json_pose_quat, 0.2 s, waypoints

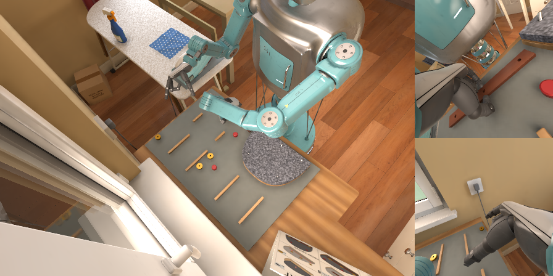R 544 -136 182, 41 71 -58, 86 -51 0, 72, tips 15 -12 123, 15 105 124, 6 44 75. L 365 -15 5, 0 -1 -100, 99 11 0, 11, tips 17 -28 106, 18 -65 107, 6 -44 70. Base. Camera 730 547 1043, -17 -45 -88, -82 55 -12
{"right": {"position": [0.544, -0.136, 0.182], "rotation": [0.228, -0.770, -0.442, -0.400], "gripper": 0.072, "thumb": [0.015, -0.012, 0.123], "index": [0.015, 0.105, 0.124], "middle": [0.006, 0.044, 0.075]}, "left": {"position": [0.365, -0.015, 0.005], "rotation": [0.002, 0.665, 0.747, -0.002], "gripper": 0.011, "thumb": [0.017, -0.028, 0.106], "index": [0.018, -0.065, 0.107], "middle": [0.006, -0.044, 0.070]}, "base": [0.000, 0.000, 0.000]}

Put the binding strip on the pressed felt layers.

{"right": {"gripper": 0.071, "middle": [0.006, 0.043, 0.075]}, "left": {"position": [0.365, -0.015, 0.013], "rotation": [0.003, 0.665, 0.747, -0.002], "gripper": 0.000, "thumb": [0.018, -0.031, 0.105], "index": [0.019, -0.060, 0.106], "middle": [0.006, -0.044, 0.067]}}
